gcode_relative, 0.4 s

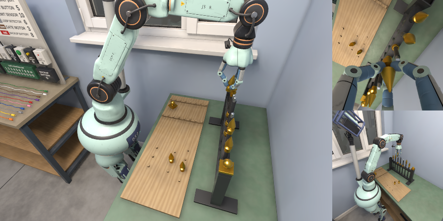R 518 63 394, -5 1 -100, 100 -1 -5, 11, tips 0 -13 146, 13 7 146, -12 7 147. Base. Camera 488 -555 787, -27 70 -67, 95 32 -5

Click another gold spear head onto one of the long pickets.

G91 G1 X18.4 Y7.5 Z-3.2 A0.2 B-5.1 C1.3 S0.3
M100 (thumb) 0.0 -1.3 1.0
M100 (index) 0.9 0.5 1.0
M100 (middle) -0.5 0.4 0.9
